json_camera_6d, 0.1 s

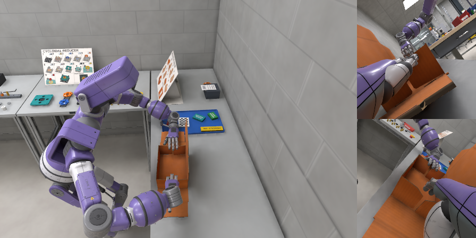R -41 369 1175, -1 70 72, -1 -72 70, 96, tips 15 -36 106, 21 129 107, 4 130 108, -13 131 104. L -42 192 1517, 2 100 3, -2 -3 100, 30, tips 56 -103 74, 27 -143 97, 4 -153 102, -18 -145 98. Base. Camera 1093, 0 -78 -62
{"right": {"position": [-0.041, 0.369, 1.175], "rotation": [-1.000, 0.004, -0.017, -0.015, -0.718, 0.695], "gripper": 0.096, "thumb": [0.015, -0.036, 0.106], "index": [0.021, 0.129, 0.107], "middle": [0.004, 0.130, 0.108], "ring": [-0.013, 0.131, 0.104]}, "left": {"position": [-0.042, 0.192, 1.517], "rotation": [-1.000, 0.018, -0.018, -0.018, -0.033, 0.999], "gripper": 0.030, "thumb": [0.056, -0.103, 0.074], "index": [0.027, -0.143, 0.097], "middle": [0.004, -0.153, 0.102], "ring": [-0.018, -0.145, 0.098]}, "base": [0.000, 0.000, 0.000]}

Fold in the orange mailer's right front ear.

{"right": {"position": [-0.037, 0.377, 1.192], "rotation": [-1.000, 0.006, -0.016, -0.014, -0.821, 0.571], "gripper": 0.096, "thumb": [0.015, -0.036, 0.106], "index": [0.021, 0.129, 0.107], "middle": [0.004, 0.131, 0.108], "ring": [-0.013, 0.131, 0.105]}, "left": {"position": [-0.045, 0.202, 1.527], "rotation": [-1.000, 0.008, -0.021, -0.021, -0.078, 0.997], "gripper": 0.015, "thumb": [0.056, -0.103, 0.074], "index": [0.036, -0.132, 0.107], "middle": [0.004, -0.153, 0.102], "ring": [-0.025, -0.133, 0.108]}, "base": [0.000, 0.000, 0.000]}
